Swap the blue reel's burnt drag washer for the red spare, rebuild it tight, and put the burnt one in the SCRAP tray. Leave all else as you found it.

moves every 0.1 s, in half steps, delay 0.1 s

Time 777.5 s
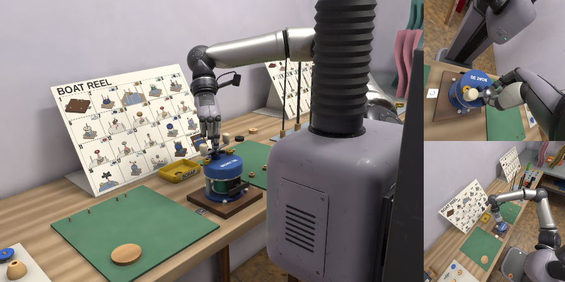C521 R499574444501600501498501400004t512528604i514551606m506537554r492535548e567523451

R499498498499628503500
R499498498498628501500e597496467
R499498498498628501500e588502467
R499498498499626503500e574500465
R499498498501622502500e552476456
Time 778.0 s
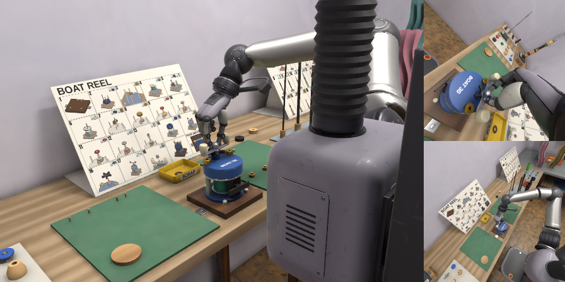C521 R499575445501600501416501445004t512527604i514550605m506538553r492536547e588522445

R499498498501612502500e530472462
R498498496498602501500t504511497r500501499e514478475
R499498498499602503500e499480485
R499498498500608500500e479470490
R499498498500614500500e454466498
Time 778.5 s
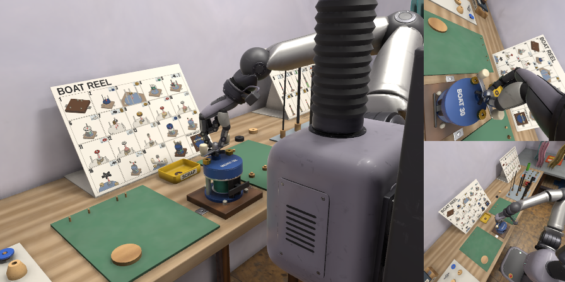C521 R499575445500600500403500526005t512527604i514550605m506538553r492536547e595518439

R499498498500622500500e432470512
R500498500503626501500e412474520
R499498498503630501500e391462506
R499498498503614501500
R498498496502574499500
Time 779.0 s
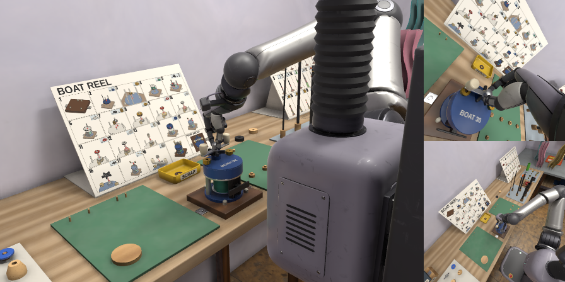C521 R500575445500600500460500592005t513527604i514550605m506538553r492537546e581511440

hold
R497498499499512498500
hold
R497498499t503508498i499493498
Rt502505499i500496499
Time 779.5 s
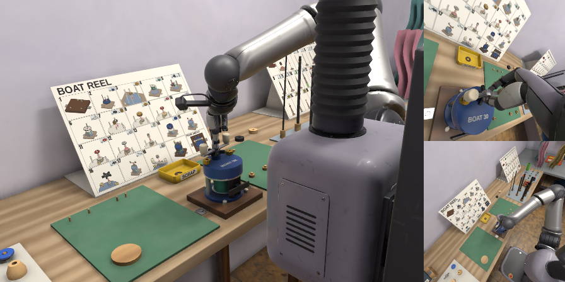C521 R499575445500600500492500600005t513527604i514550605m506538553r492537546e572507437

Rt500501500i500499500
Rt500499500i501501500
Rt500498500i501502500
Rt500497500i500504500
Rt500495500i500506500m500500501r500499501
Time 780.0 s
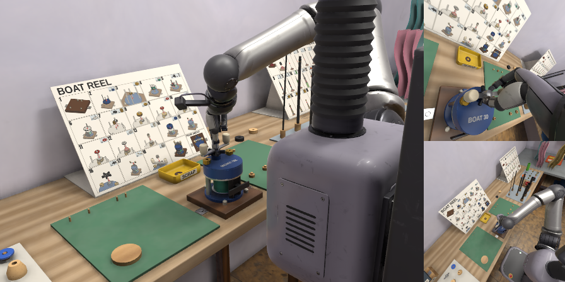C521 R499574445500600500492500600008t513524605i514552606m506538553r492537546e572507437

Rt500496500i499505500m500499504r500499504
Rt500498500m500500505
Rm500500505r500499504
Rm500500505r500499505
Ri499500500
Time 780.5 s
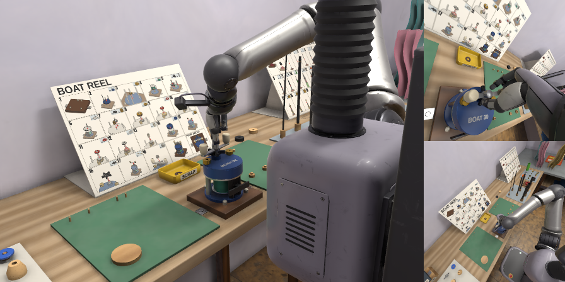C521 R499574445500600500492500600015t513520605i513557606m506538558r492535551e572507437

Rr500499504
R499494498
R499484498m499500501
R499472498e511500499
R499466498e513504503
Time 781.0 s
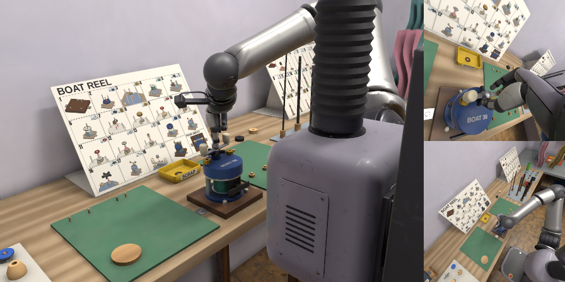C521 R499573445500600500492500600014t513521605i512558606m505537561r492534556e572506437

R499468498m500499501e512506505
R499480498
R499490498
hold
hold
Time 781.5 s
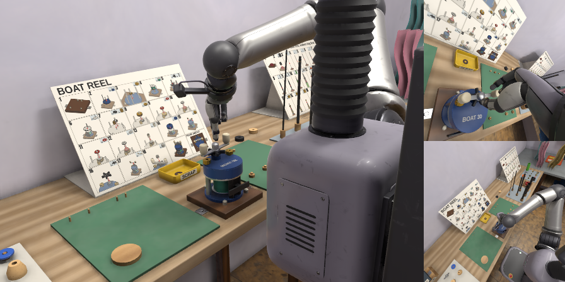C521 R499568445500600500492500600014t513521605i512558606m505536562r492534556e574507438

hold
Ri500501500
Rt500495501i500507501
Rt500484501i500518501
Rt500475500i500526499
Rt500474497i500524497
Rt500482497
hold
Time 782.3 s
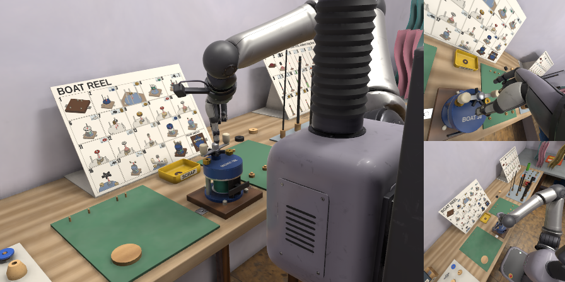C521 R499568445500600500492500600048t513499606i512582606m505536562r492534556e574507438

hold
hold
R499500498500494500500t500501500i500499500
R499500498500462500500t500508501i500490498e535528520
R499500498500426500500t500511498i500483490e567566540
R500498500500400500500t500514492i500484487
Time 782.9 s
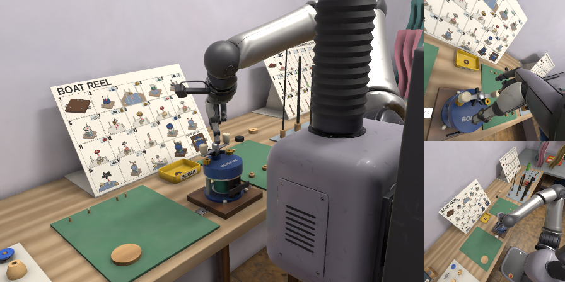C521 R499568445500600500486500599057t513492604i512585604m505536562r492534556e575508439

R500498500501392502500t500513487i501489490
R500498500501388502500t500510488i501490495
R497498499503388501500t500511493i501490499
R497500499502388499500t501510497i501495499e547578517
R496500500502388499500t501506499i501495500
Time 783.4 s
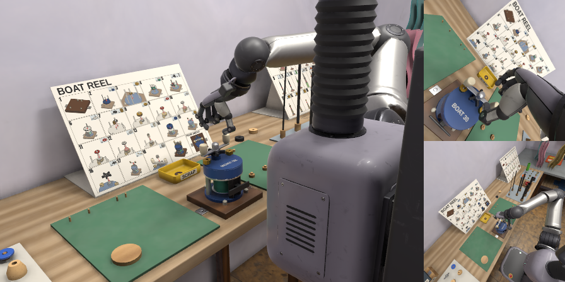C521 R499568445500600500420500559026t513511591i514563591m505536562r492534556e593527446

R496498502500388500500
R496498502501400502500
R497498499501462502500t500501500i500499500
R499498498501534502500
R500498496500586500500t500502500
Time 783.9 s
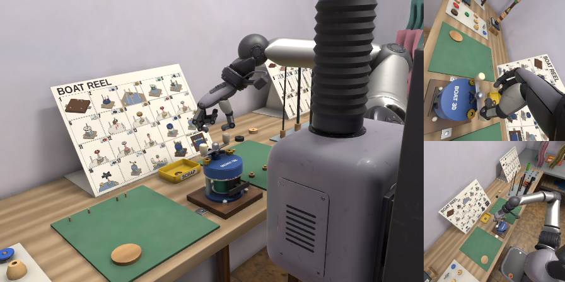C521 R499568445500600500400500492017t514517590i514558591m505536562r492534556e595535448

R500498496500606500500t499500500i500499500e493464490
R499498498501612502500t500503499i500496499m500500499r500500499
R499500498501614502500t500501500i500499500m500501500r499500500
R499498498501614502500t500504499i500497499m500500499r500500499
R499498498501612502500t501501501i500502501m500500501r500500501e421414477
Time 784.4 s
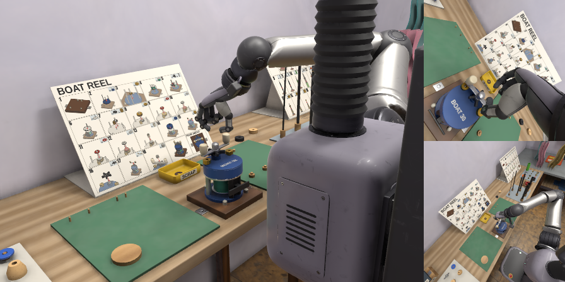C521 R499568445500600500420500561014t514520590i514556591m505536562r492534555e592527446

R499498498502612499500
R499498498502606499500
R499498498502574499500i500501500
R499498498501538502500
hold
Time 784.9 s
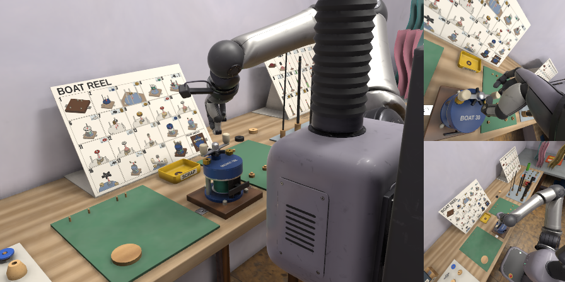C521 R499568445500600500487500599013t515521591i514558592m505536563r492534556e575509440

hold
hold
hold
R497500499499462498500e532526515
R499500498499426498500
